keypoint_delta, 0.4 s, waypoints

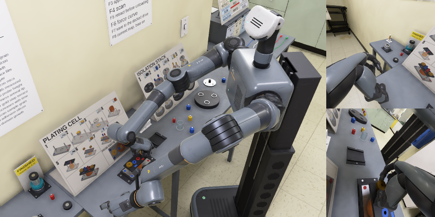R -90 1110 916, 0 100 0, 98 0 21, 11, tips 16 26 107, 25 63 108, 6 43 72, -13 40 64. L -180 1038 627, -28 77 58, 82 -12 56, 23, tips 17 -19 108, 26 -73 109, 6 -44 75, -13 -41 67. Base. Camera 1167, 0 67 75, 100 0 0

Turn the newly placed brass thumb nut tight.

R498500500513500517487500483t503510497i499488495m500500495r500500495 L500500500503499503496500498t500500500i500500500m500499500r500500500 B500500500
